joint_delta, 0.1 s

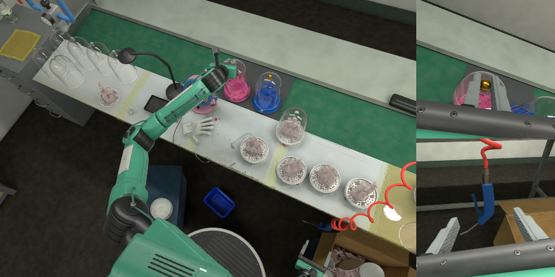R joints -5 44 -56 91 -82 -44 -63, 440 -283 594, 95 10 -30, 16 -97 17, 88. L joints 42 43 -31 88 18 -61 -131, 795 448 975, 81 24 -53, 34 -93 11, 16. Torso joints 637. Base. Camera 204 -63 2012, 23 32 -92, 63 -77 -11

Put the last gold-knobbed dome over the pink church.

L499504499499502501497495
